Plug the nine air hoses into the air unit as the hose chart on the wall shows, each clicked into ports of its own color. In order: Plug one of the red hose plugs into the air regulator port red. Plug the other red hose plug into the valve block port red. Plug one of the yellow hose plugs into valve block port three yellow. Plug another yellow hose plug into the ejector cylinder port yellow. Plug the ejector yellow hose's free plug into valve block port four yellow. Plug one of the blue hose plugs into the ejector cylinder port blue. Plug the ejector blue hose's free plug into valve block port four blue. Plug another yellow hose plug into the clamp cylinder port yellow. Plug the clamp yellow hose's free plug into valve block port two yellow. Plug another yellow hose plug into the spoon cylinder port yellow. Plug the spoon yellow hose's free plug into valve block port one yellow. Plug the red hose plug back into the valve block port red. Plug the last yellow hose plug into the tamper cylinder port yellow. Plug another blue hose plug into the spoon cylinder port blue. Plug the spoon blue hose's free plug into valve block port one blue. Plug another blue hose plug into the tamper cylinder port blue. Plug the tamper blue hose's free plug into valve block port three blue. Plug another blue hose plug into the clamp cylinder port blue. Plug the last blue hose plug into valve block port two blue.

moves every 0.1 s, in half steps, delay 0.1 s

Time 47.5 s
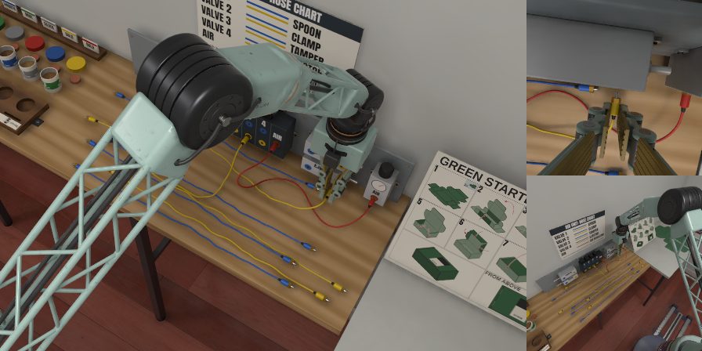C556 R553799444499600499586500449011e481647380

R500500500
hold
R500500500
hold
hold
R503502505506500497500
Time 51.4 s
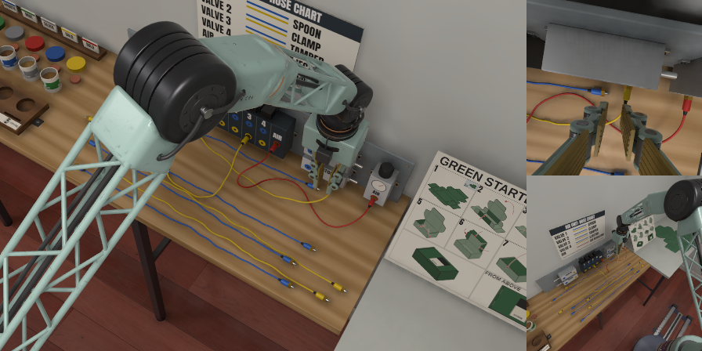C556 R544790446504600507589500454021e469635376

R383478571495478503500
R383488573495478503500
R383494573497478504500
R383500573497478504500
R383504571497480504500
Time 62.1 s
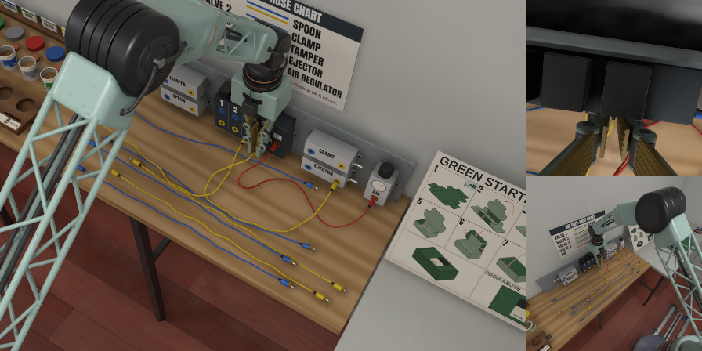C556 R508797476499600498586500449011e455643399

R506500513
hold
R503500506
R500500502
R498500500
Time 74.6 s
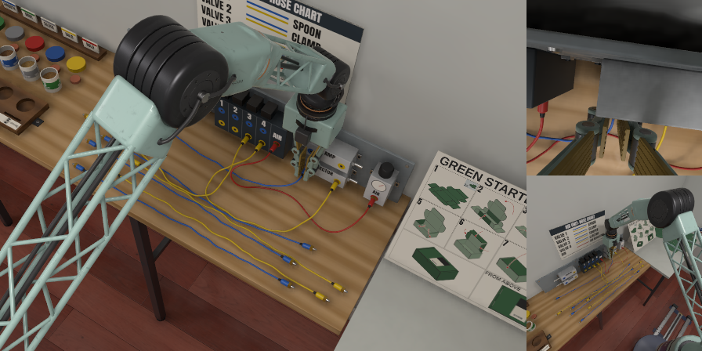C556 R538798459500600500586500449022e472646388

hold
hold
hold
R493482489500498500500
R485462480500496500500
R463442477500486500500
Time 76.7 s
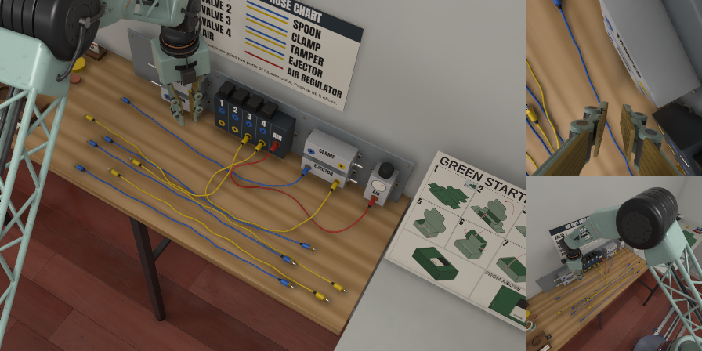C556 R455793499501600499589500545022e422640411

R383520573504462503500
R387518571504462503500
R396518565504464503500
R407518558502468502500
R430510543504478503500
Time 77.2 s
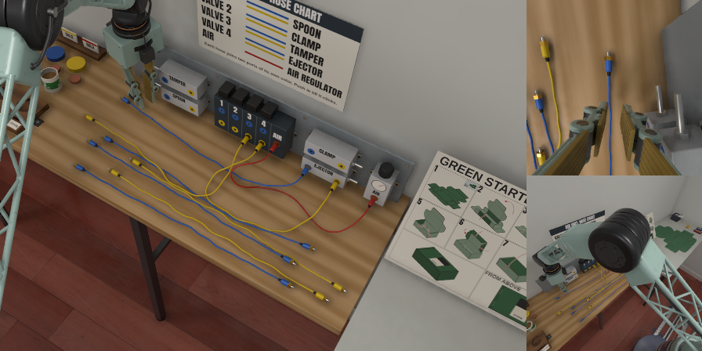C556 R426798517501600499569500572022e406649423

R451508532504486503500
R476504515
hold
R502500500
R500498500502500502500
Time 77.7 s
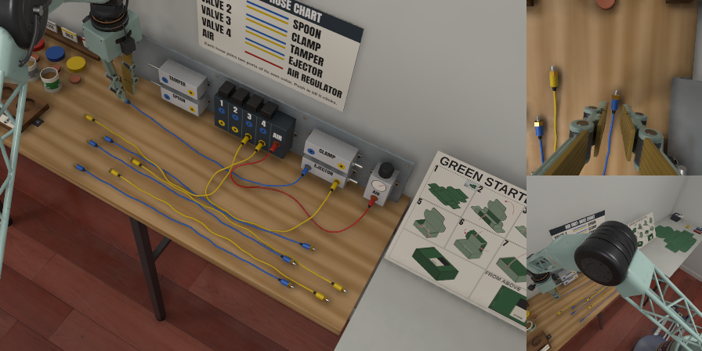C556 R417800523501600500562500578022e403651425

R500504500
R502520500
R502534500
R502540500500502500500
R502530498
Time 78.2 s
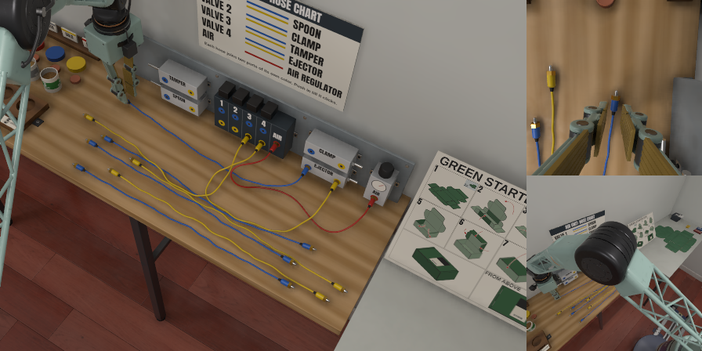C556 R417805523500600500562500578022e404654427

R500514498
hold
hold
hold
R500500500500500500478
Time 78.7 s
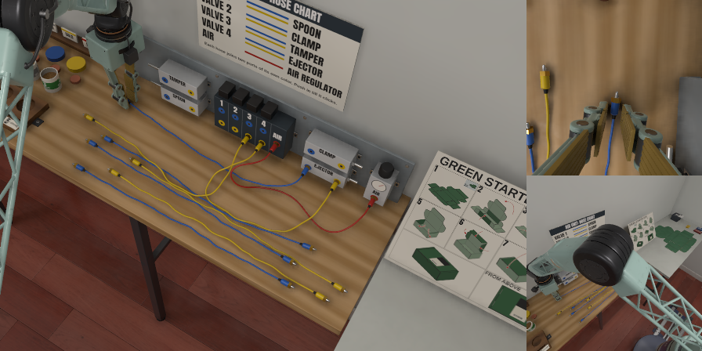C556 R417807523500600500563500578022e404654427

hold
hold
hold
hold
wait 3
R500480500500502500500
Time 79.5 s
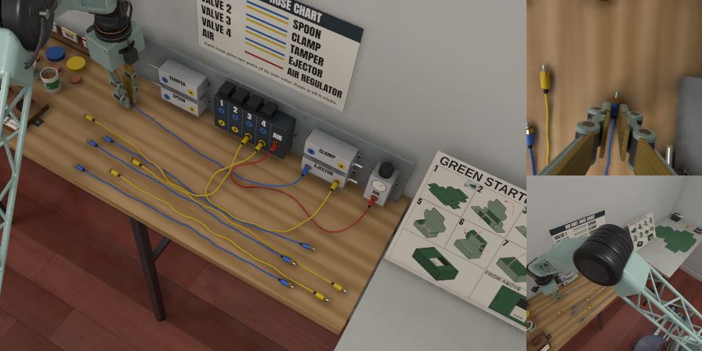C556 R417807523500600500563500578011e404654427

R503460494500506500500
R528450475500518500500
R559458454500532502500
R587470437498544502500
R603474429498550502500
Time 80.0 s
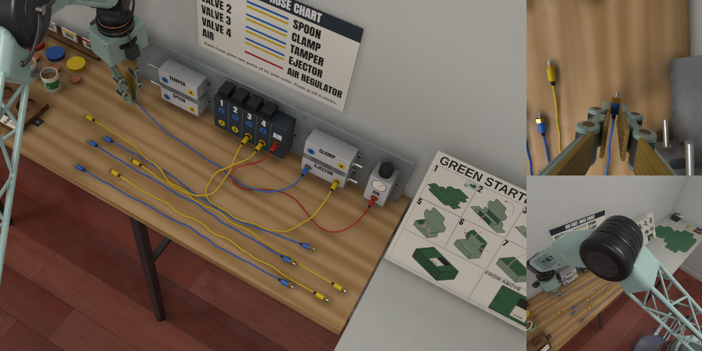C556 R426798516500600501575499566011e409645419

R609480426498550502500
R611478424496550499500
R611478426496552497500
R611480426496552497500
R611480426496550497500
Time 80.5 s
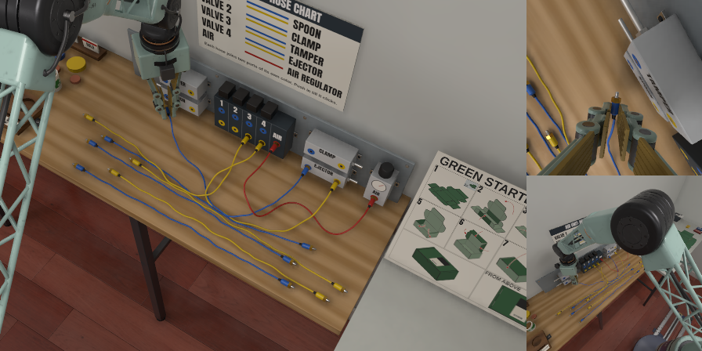C556 R454792497499600501597500524011e425635406

R611480426496550499500
R611480428496552499500
R611478426496552497500
R609480426496550497500
R606482430498548498500
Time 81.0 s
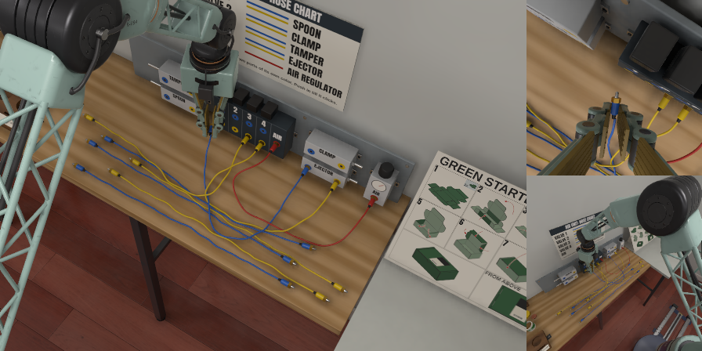C556 R484787477499600501597501477011e441630393

R597488453498542498500
R584494479498534498500
R557502510496520497500
R531504524496508497500
R511504522499502496500
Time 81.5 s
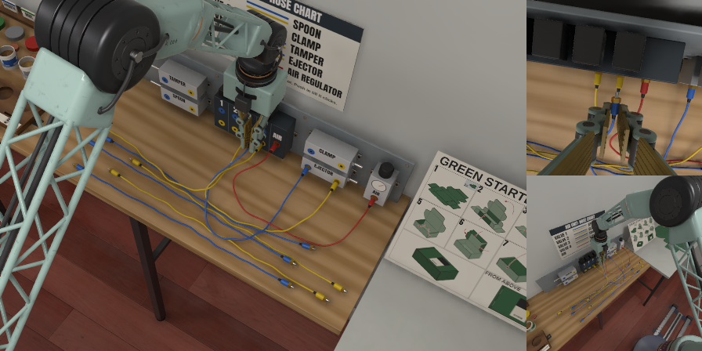C556 R505785470498600500586502449011e451634391

hold
R500498502
hold
hold
hold
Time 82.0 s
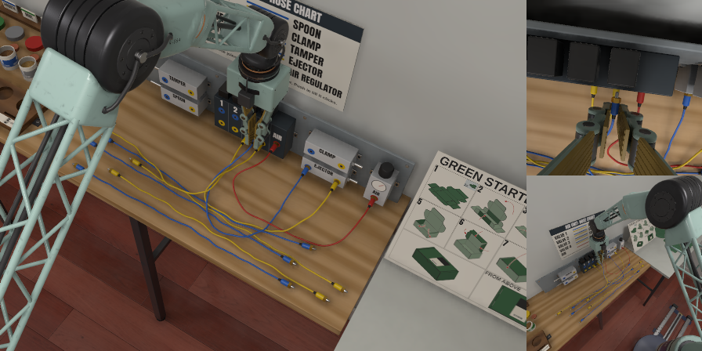C556 R506785472500600500586500449011e450634392

R501500504
R505500509
R507500511
R507500509
R505500509
R507502511
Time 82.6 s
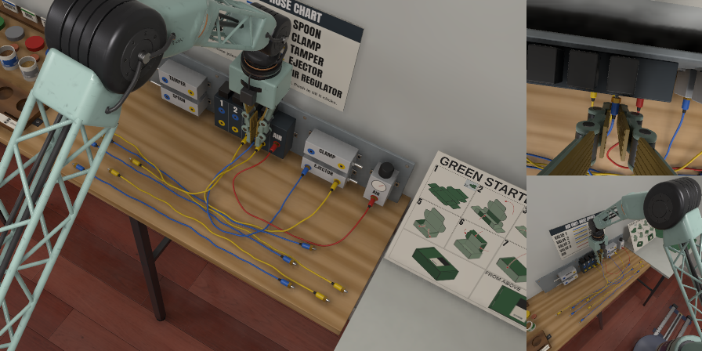C556 R507785474500600500586500449011e451636393

R508500515
R510500517
R510500517
R510500517
hold
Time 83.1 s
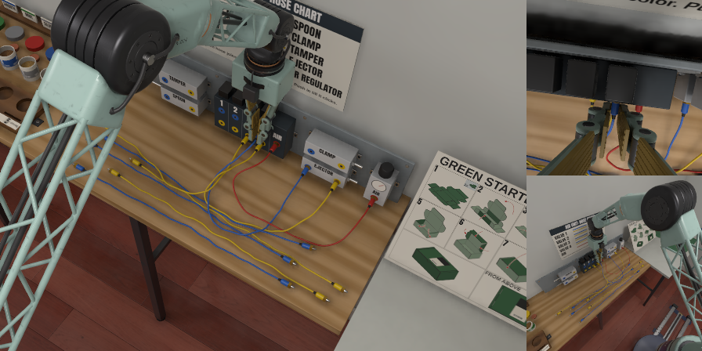C556 R508785476499600498586500449011e453639395

hold
R503500505
R500500500
R498500498
hold
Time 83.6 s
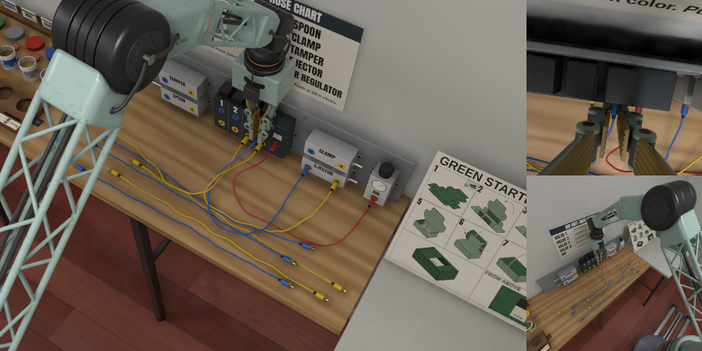C556 R508785476500600500586500449011e452637394

hold
hold
R500500502500500500511
hold
hold
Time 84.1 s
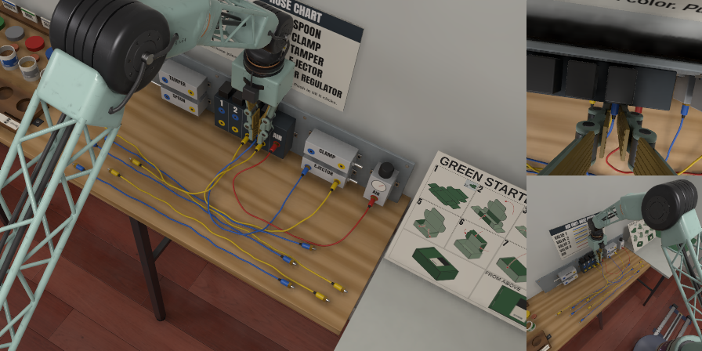C556 R508785476500600500586500449011e452637394

hold
hold
hold
R493482489
R489468474500504500500
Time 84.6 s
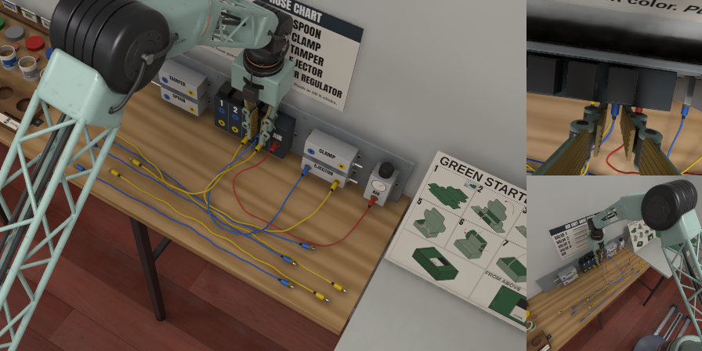C556 R508784476500600500586500449022e451636393

R489466444500518500500
R499482419500532500500
R518498399500546502500
R539508390500552502500
R550522388498554502500
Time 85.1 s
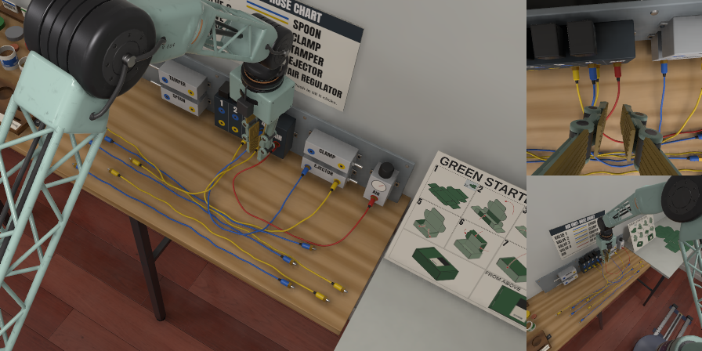C556 R510781455501600501566501425022e451625379

R549524390498556502500
R549528392496556501500
R549530390496554501500
R549528390496554499500
R549528390496554499500
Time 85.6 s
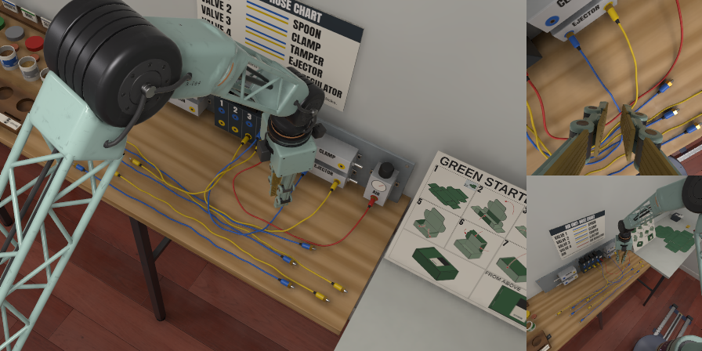C556 R523788426499600501521502402022e461622366

R547528391496554499500
R549530390496556499500
R547528389496556497500
R547530391496554497500
R544526401496550497500
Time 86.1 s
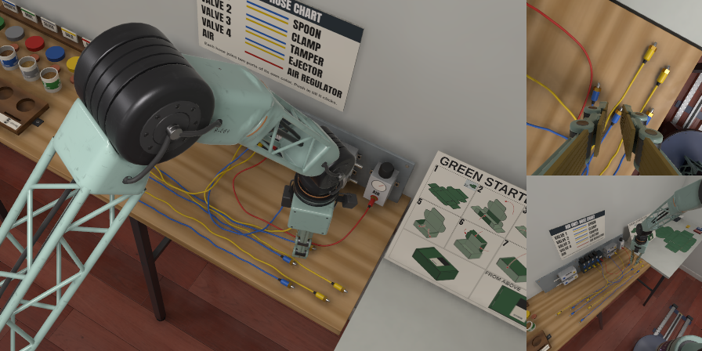C556 R536795397500600501471501404022e471622352

R540524411496544499500
R532518432496532499500
R523512453496520499500
R511506475
R503502492496502497500
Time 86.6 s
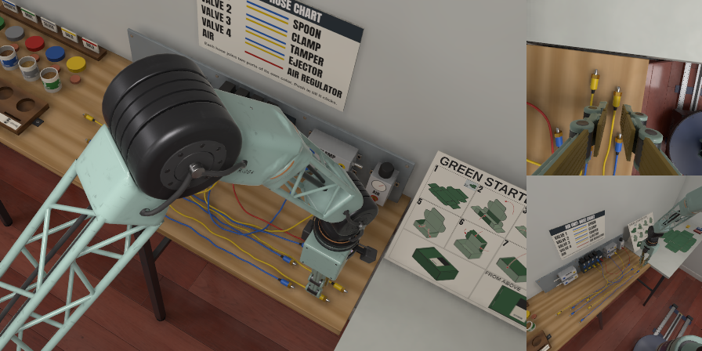C556 R543800381499600501447500415022e478624345

R500500500498500498500
hold
hold
R500520502
R502538500
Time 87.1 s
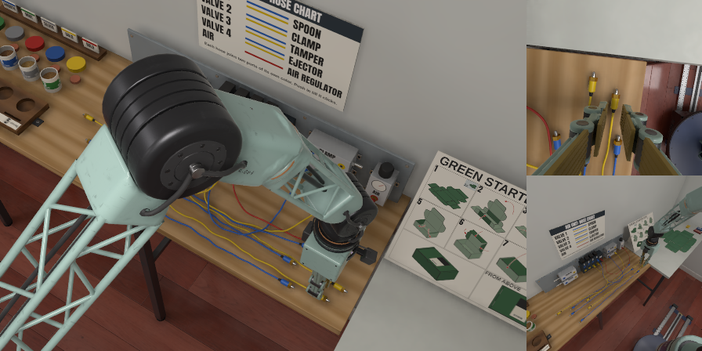C556 R543801381500600500447500415022e478624345

R502542500
R500530500
R500514500
hold
hold
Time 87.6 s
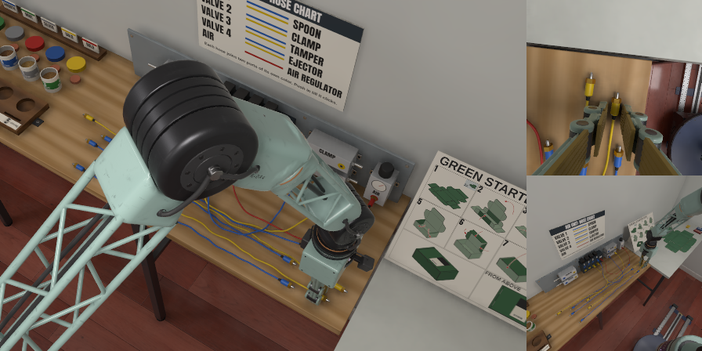C556 R543807380500600500447500415022e482628347

R500500500500498500478
hold
hold
hold
hold
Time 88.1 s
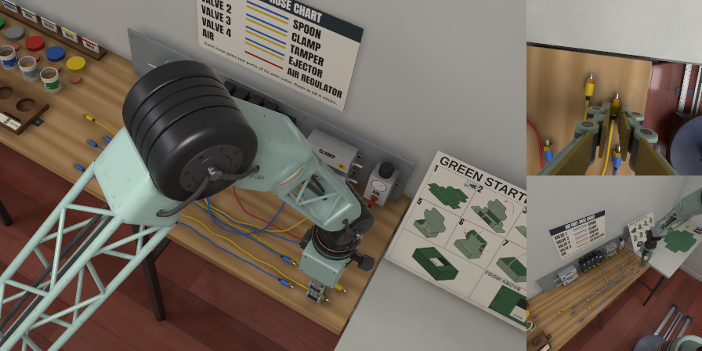C556 R543807380500600500448500415011e482628347

hold
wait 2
R500482500500496500500
R501462504500488500500
R503450523500472500500
R504454543500456500500
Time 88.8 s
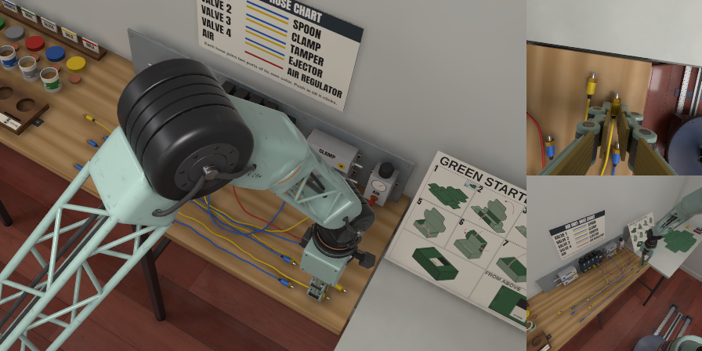C556 R543802381500600501453501412011e478625346

R506464561498448500500
R506470572500446500500
R508476576500446500500
R508478574502446500500
R508478574502448500500
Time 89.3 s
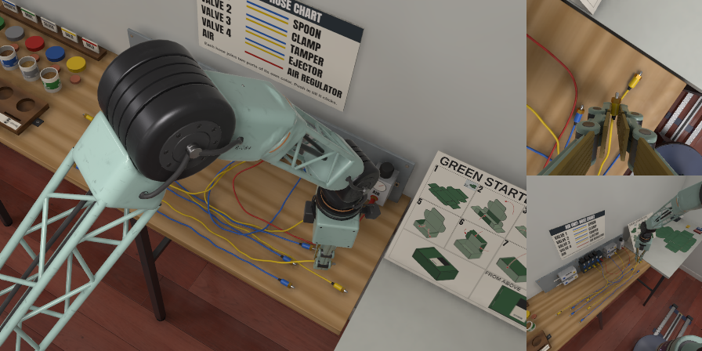C556 R545793398500600499499499400011e475626354

R508478574502448500500
R508476576502446500500
R508476574502446500500
R508476576502448500500
R508476574502448500500
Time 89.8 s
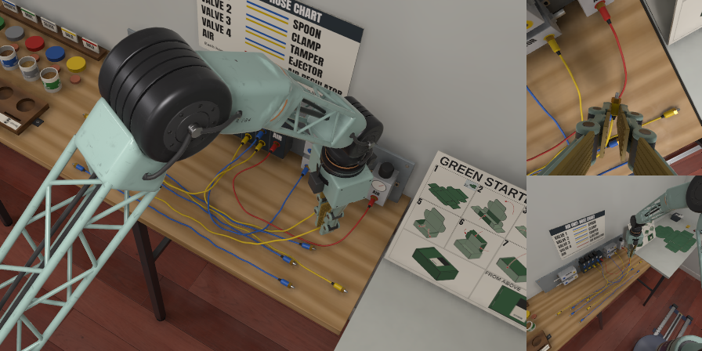C556 R547787418500600499547499412011e474630364

R508476574502446498500
R510480574504448499500
R514488573504452501500
R521496569502458500500
R523500554502474498500
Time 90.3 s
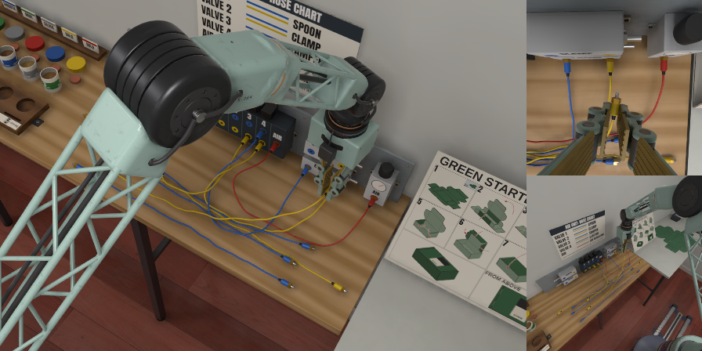C556 R550782437499600499582500443011e475637373

R519504537
R511502520
R503502506
hold
hold
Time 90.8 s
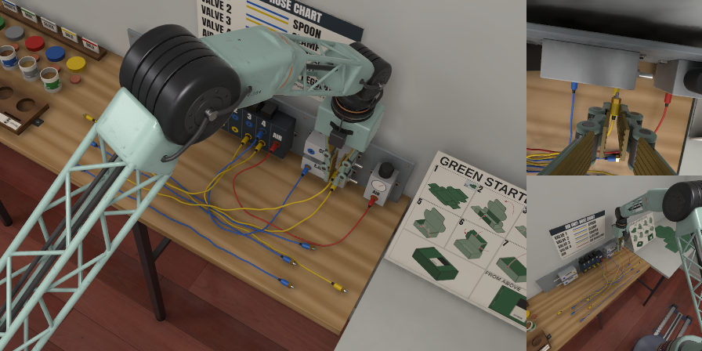C556 R553782444500600500586500449011e476639376

hold
hold
R505502505
R509502509
R509502511
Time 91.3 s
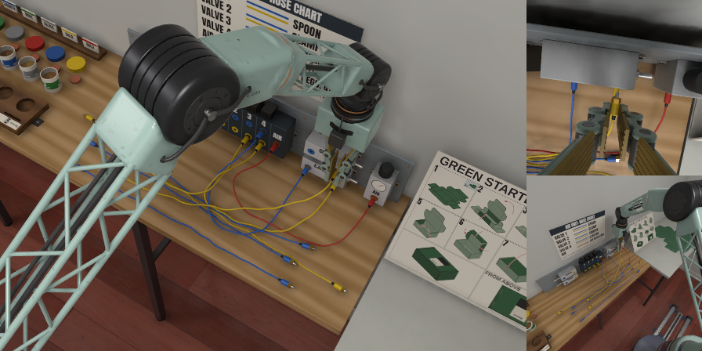C556 R554782445500600500586500449011e476640376

R505500509
R505498511
R507498511
R510500514
R510500515
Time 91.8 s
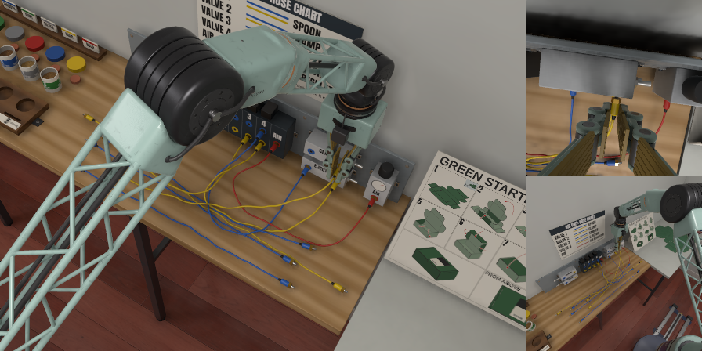C556 R555782447500600499586500449011e478643378

R512500516
R512500516
hold
R507500509
R503500505
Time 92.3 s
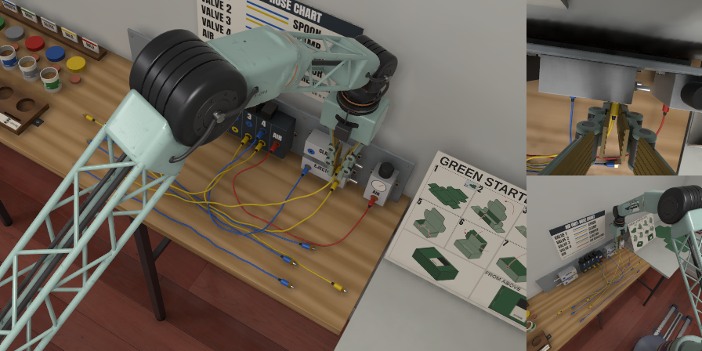C556 R556782448499600499586500449011e478644379

R500500500
R500500498
R501500496
hold
R498498498
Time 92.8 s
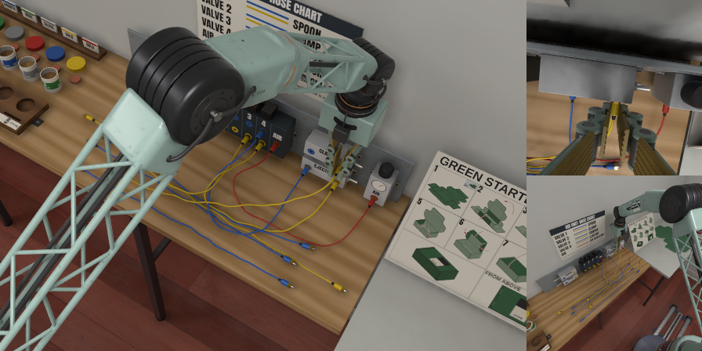C556 R556783448500600500586500449011e478643378

hold
hold
R500498498
R502498500500500502511
hold
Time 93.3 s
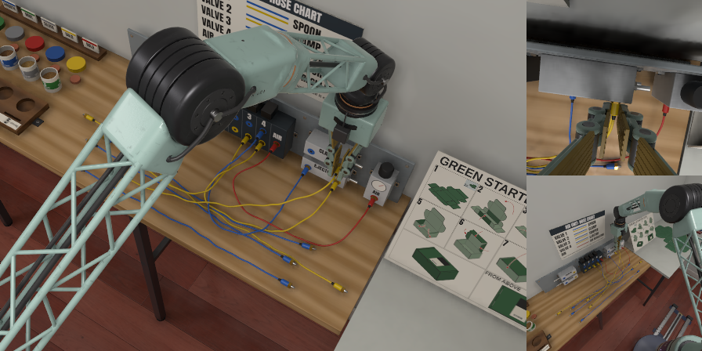C556 R556782448500600500586500449012e478643378

R500500500500500500500
hold
hold
hold
R493482489
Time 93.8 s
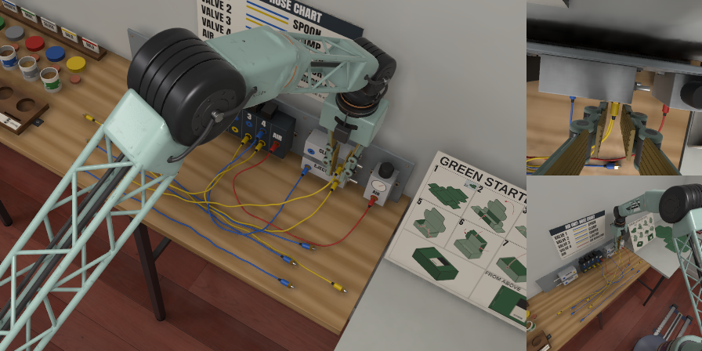C556 R556782448500600500586500449022e478643378

R483468477500496500500
R454466469500484500500
R423480473500472500500
R392496489498462500500
R378506506498458500500
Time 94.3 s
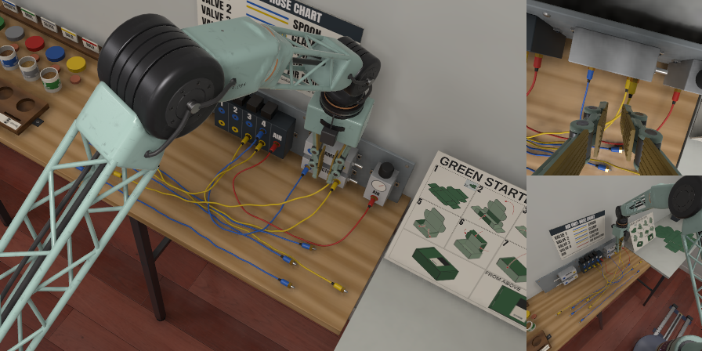C556 R541777442501600501594499465022e467631373

R370520519498454502500
R370524519497454504500
R370524519497454504500
R370524521497454504500
R370524521499454504500
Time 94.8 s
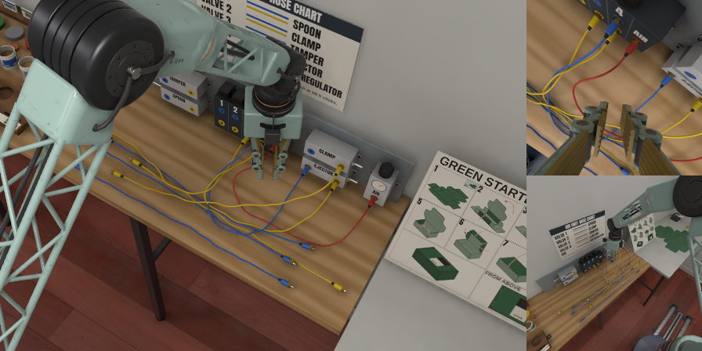C556 R507783447502600500600498507022e449622376

R372524519499454504500
R372526519499454504500
R370524519499452504500
R370524519499452504500
R372524519499454504500
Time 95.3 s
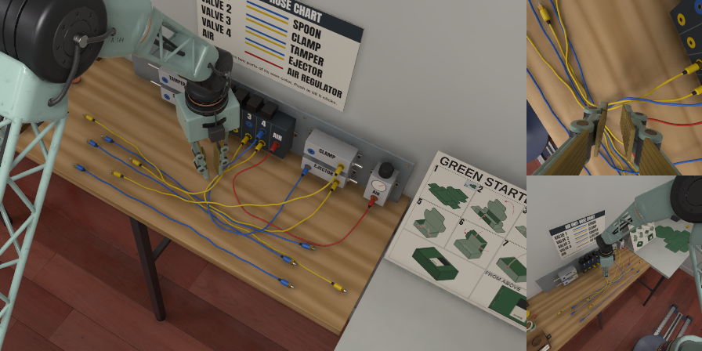C556 R473789452502600500588498548022e432618381

R372526521499454504500
R370526521499454504500
R370526519499454506500
R372524519499456506500
R384522519501458504500
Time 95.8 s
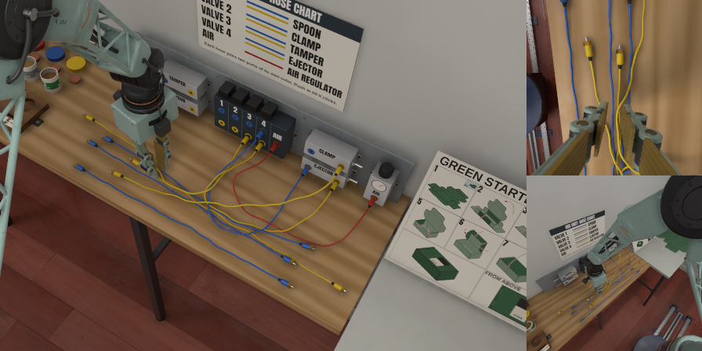C556 R439796457502600500560499580022e415618388

R397520516501464504500
R422516512499474504500
R444512509499484506500
R471506506
R492502503501498504500
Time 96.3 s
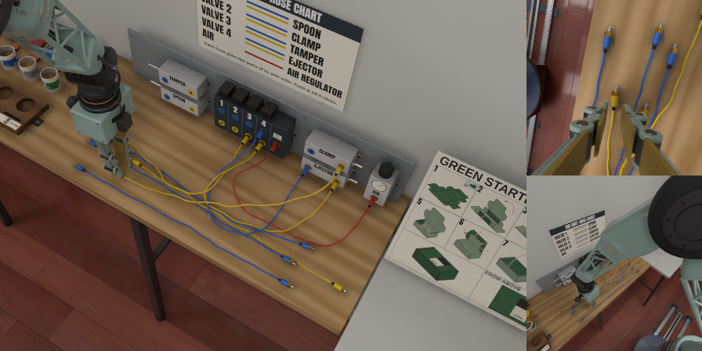C556 R420800459501600500542500591022e405619392

hold
R502500500
hold
hold
R500518500
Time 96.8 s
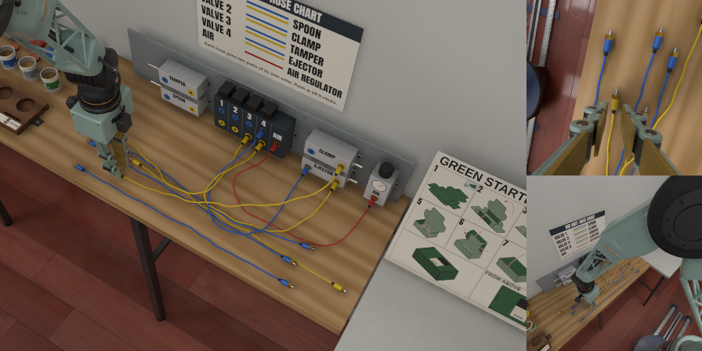C556 R421800459500600500542500591022e406619392

R502536502
R502542502
R500530500
hold
R500504500
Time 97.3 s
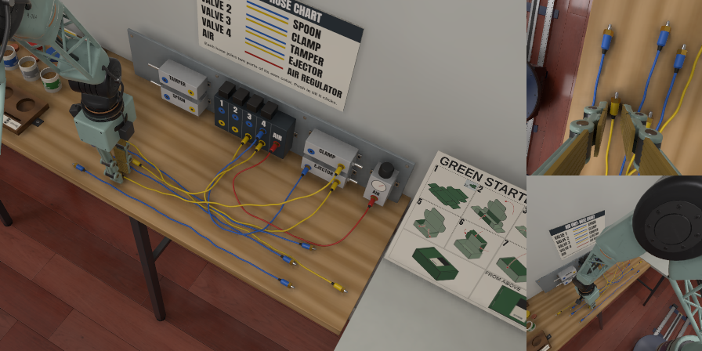C556 R421808460500600500542500591022e407623398

hold
R500500500500500500478
hold
R500500500
hold
